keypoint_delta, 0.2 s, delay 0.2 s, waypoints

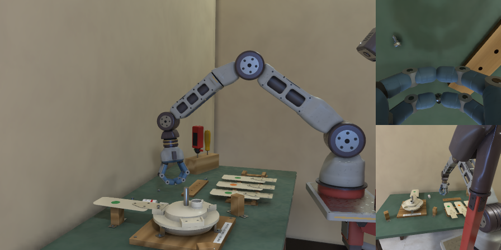R -52 423 1440, 9 99 -9, 96 -6 28, 0, tips 18 -8 130, 18 5 130, -18 10 131, -18 -11 130. Base. Camera 1264, 0 13 99, 100 0 0

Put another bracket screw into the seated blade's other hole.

R495486445517483440503493460t500502499i500497498m500497499r500503499 B500500500
